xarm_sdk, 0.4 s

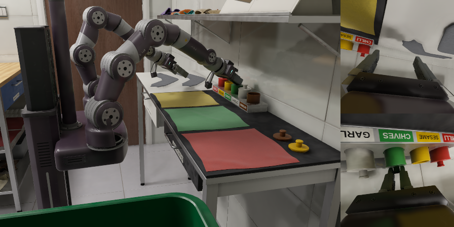R 657 8 938, 81 26 -53, -31 95 0, 18. L 481 282 935, 80 17 -58, -21 98 0, 94. Base. Camera 1 -1149 1208, 27 91 -31, 96 -29 0
right.set_servo_cartesian([656.8, 8.4, 938.3, -179.8, 58.0, -161.8])
right.set_gripper_position(163)
left.set_servo_cartesian([480.6, 282.3, 934.9, -179.7, 54.8, -167.6])
left.set_gripper_position(850)
base.move(0.0, 0.0, 0.0)

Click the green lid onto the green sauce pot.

right.set_servo_cartesian([656.4, 8.7, 931.0, -179.8, 55.7, -161.8])
right.set_gripper_position(0)
left.set_servo_cartesian([482.1, 282.1, 934.4, -179.7, 54.7, -167.7])
base.move(-0.1, 0.0, 0.0)
